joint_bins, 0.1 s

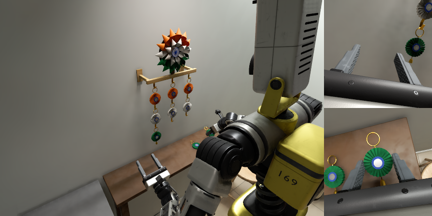R joints 9 41 -29 107 18 -63 -142, 473 -263 56, 59 0 -81, 0 -100 0, 54. L joints -15 41 -36 103 -112 -57 -43, 408 252 160, 95 0 33, 0 -100 0, 68. Torso joints 460. Camera -160 530 801, 72 -47 -50, -55 -83 -1

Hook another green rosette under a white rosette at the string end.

118 124 128 138 105 134 138 115 128 128 128 129 128 128 128 158 128
